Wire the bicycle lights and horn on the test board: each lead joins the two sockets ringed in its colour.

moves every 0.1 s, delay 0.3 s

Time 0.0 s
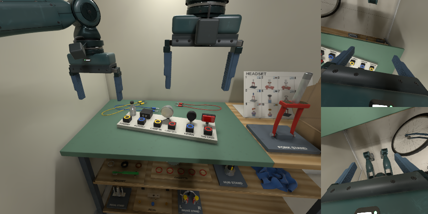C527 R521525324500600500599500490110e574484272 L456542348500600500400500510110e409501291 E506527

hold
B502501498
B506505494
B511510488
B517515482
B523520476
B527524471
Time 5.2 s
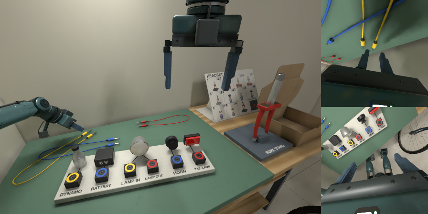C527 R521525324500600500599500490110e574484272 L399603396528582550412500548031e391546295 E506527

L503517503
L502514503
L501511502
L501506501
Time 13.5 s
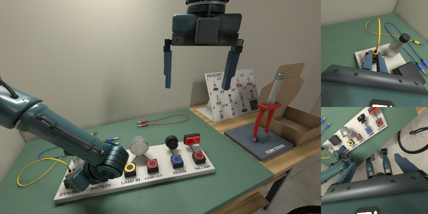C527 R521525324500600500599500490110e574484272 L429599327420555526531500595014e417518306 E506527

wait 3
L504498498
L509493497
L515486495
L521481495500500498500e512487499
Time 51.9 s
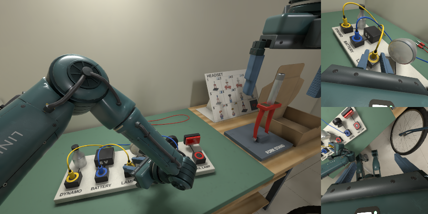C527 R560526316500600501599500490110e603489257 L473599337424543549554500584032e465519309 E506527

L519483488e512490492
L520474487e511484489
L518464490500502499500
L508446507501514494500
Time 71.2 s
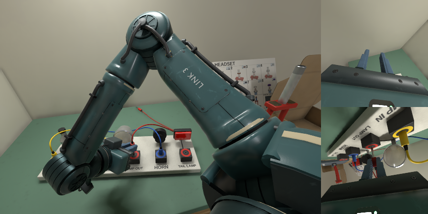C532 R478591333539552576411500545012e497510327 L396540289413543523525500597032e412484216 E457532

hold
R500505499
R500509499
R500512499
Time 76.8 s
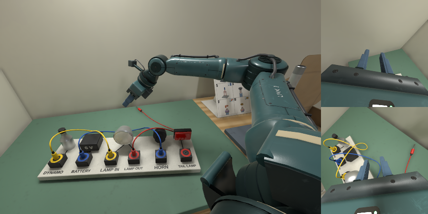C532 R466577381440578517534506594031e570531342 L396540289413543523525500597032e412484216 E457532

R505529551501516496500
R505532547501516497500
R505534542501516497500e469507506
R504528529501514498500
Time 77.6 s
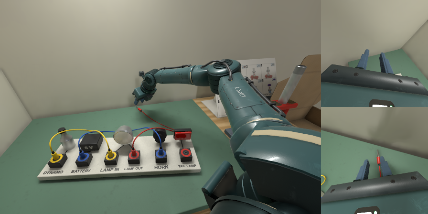C532 R471600420461582541573501568031e548535348 L396540289413543523525500597032e412484216 E457532

hold
R501508501
R502517502501501500500
R501521502
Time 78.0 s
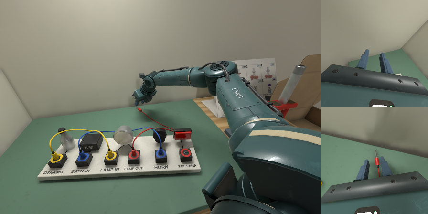C532 R471602421462582543575500566031e546536349 L396540289413543523525500597032e412484216 E457532

R500519502
R499514502
R499511502
R499506501
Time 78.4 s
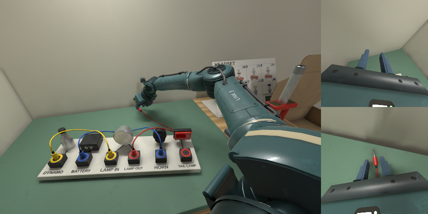C532 R472608422462581544575500566031e545539349 L396540289413543523525500597032e412484216 E457532

R500504501
hold
hold
R500500499500500500469
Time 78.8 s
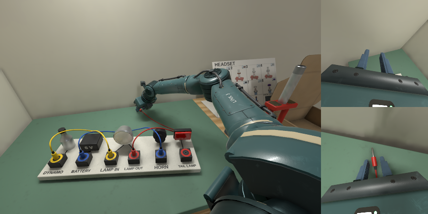C532 R471613423462581544575500566031e543542349 L396540289413543523525500597032e412484216 E457532

hold
hold
hold
hold
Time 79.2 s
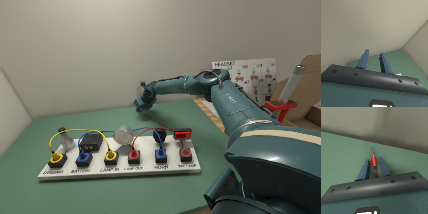C532 R471613423462581544575500566022e543542349 L396540289413543523525500597032e412484216 E457532

hold
R500499500
R500497500
R500493500
R500486500
R500480500
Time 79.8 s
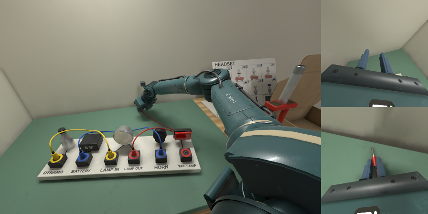C532 R471613423462581544575500566012e543542349 L396540289413543523525500597032e412484216 E457532

R500478500e502486499
R500479500e501488500
R499487500
hold
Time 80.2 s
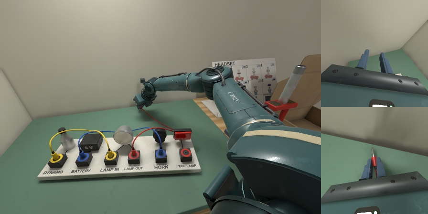C532 R471609423462581544575500566012e545540349 L396540289413543523525500597032e412484216 E457532

hold
R500500500
B500500499
B498500491
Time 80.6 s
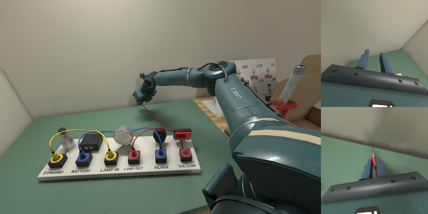C532 R471602423462581544576500565012e545537349 L396540289413543523525500597032e412484216 E457532

B496500475
B493500459
B491499446
B489499437
B489500434
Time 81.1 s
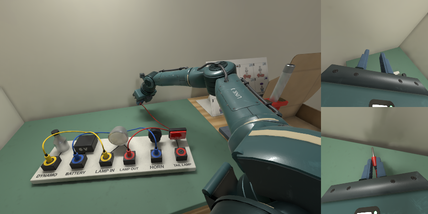C532 R471602423462581544576500565012e543537350 L396540289413543523525500597032e412484215 E457532

B489500438
B490500446
B493499457
B496499472
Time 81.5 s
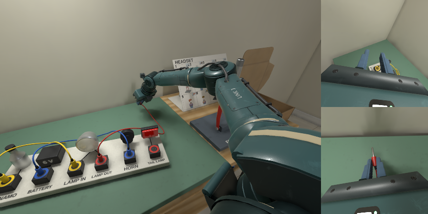C532 R471602423462581544576500566012e542537350 L396540289413543522525500597032e412484214 E457532

hold
hold
hold
hold
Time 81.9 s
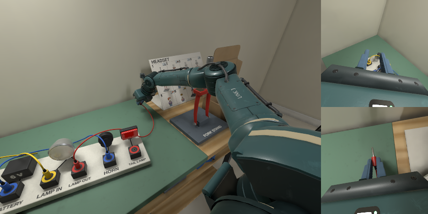C532 R471602423462581544575500566012e545537349 L396540289413543522525500597032e412484216 E457532

hold
hold
R500499498500499499500
R499495488498495495500
R497489475497491489500
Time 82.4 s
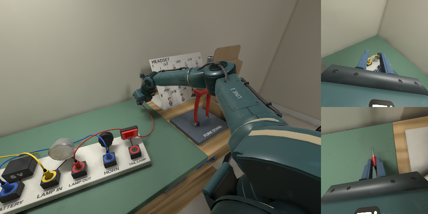C532 R471602423462581544576500566012e545537349 L396540289413543523525500597032e412484216 E457532

R496482463496486484500
R496477456496481481500
R498475454496479480500
R499474454496478480500e494476495
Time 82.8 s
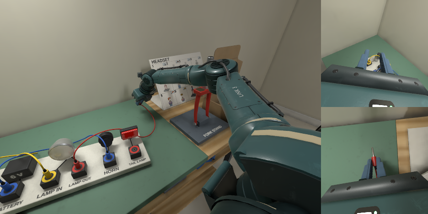C532 R471600417466585540571496571012e546534348 L396540289413543523525500597032e412484216 E457532

R500474455497477480500e493476494
R501473456499476481500e492478494
R502474458500475481500e493479493
R503474459500474481500
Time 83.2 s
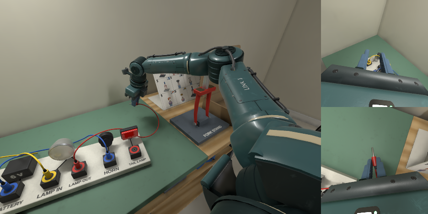C532 R470589398482595527543483589012e545525347 L396540289413543523525500597032e412484216 E457532

R504476461501473481500
R505477462503473481500
R505480464504472482500
R505482465505472482500e493480490
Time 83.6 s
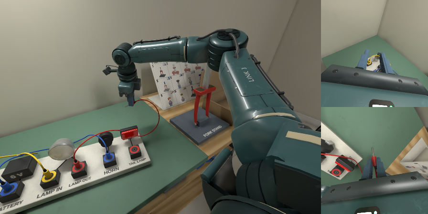C532 R470577380500597523502477597012e542516344 L396540289413543523525500597032e412484216 E457532

R505487467506472482500e492481490
R506492469508472482500e492484491
R506498471509472482500e491487492
R506505472510472482500e489488492
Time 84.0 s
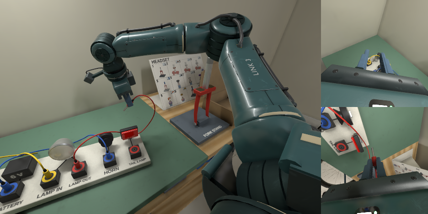C532 R473568364515593532456477587012e539508340 L396540289413543523525500597032e412484216 E457532

R506514473511473483500
R505523475513474484500
R504534479514476486500
R503541482513479488500
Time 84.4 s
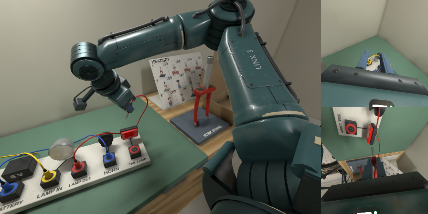C532 R475566353521584550423483561012e535502337 L396540289413543523525500597032e412484216 E457532

R502537487510485492500
R501527492507490496500
R501514496
R500504499501499500500
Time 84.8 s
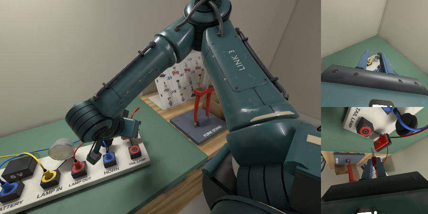C532 R477580341514565575402497521012e522503335 L396540289413543523525500597032e412484216 E457532

R500500500
hold
hold
hold
